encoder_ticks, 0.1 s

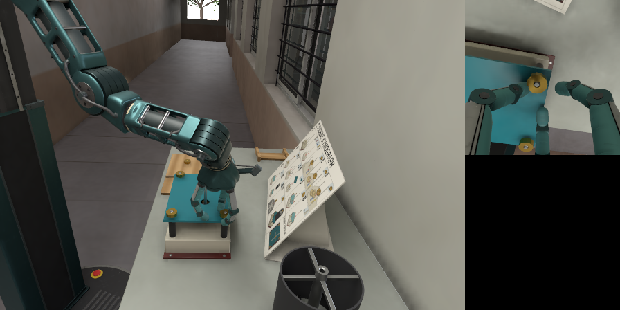R joints 4 28 58 40 -91 83, 523 36 131, -1 1 -100, 3 -100 -1, 40, tips 0 -29 152, 25 14 153, -24 14 153. Torso joints 809. Base. Camera 719 -521 586, -26 86 -44, 95 32 6
2099,2361,2707,2505,1017,2990,40,0,-29,152,25,14,153,-24,14,153,809,0,0,2048

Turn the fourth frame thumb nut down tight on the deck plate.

2100,2454,2534,2505,1076,2939,38,0,-28,153,24,14,153,-24,14,153,809,0,0,2048
